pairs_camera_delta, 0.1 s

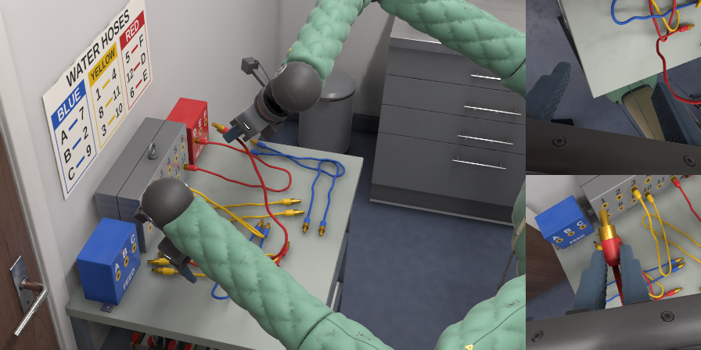R -58 -82 1419, -56 34 76, 55 -53 65, 14. L -110 158 1381, 23 53 82, 58 -75 32, 80. Base. Camera 1238, 1 -78 -63

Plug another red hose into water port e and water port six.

R: position x=-18 y=-50 z=-47 rotation rx=+0.6 ry=-4.7 rz=-1.3 grip=-14 | L: position x=+0 y=+0 z=+0 | base forward=+0 left=+0 turn_left=+0.0
